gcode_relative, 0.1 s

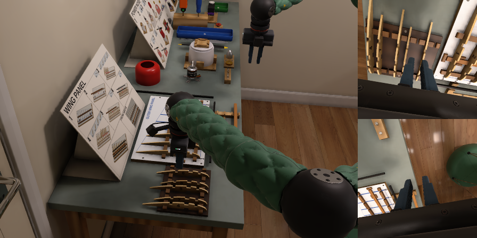R 658 -259 168, 0 1 -100, -98 -21 0, 21. L 781 284 70, 0 -1 -100, 20 -98 1, 14. Camera 535 1076 878, 24 -75 -61, -95 -32 2

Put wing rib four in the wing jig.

T2 G91 G1 X-6.7 Y23.1 Z-0.4
